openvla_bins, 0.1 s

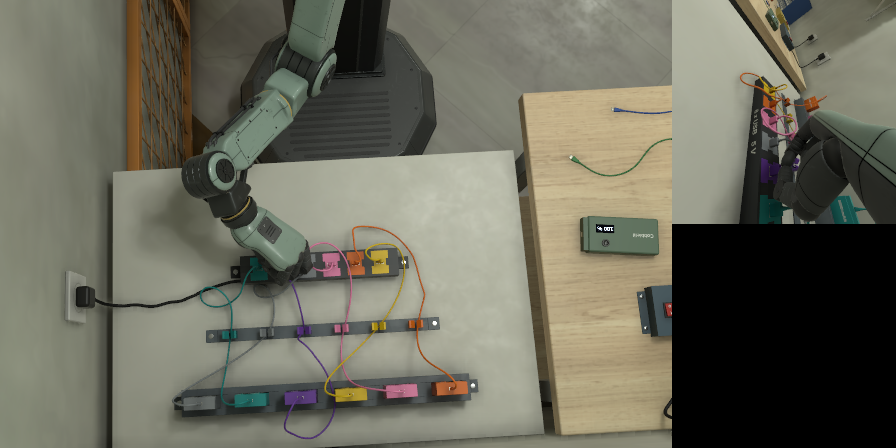R -101 86 1382, -6 59 81, 90 38 -21, 0, tips 21 47 128, 26 64 126, 8 54 76, -14 52 67. Base. Camera 2269, 0 -20 -98

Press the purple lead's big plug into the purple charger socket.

128 129 129 128 128 128 1 128 128 128 128 128 128 128 128 128 128 128 128 128 128 128
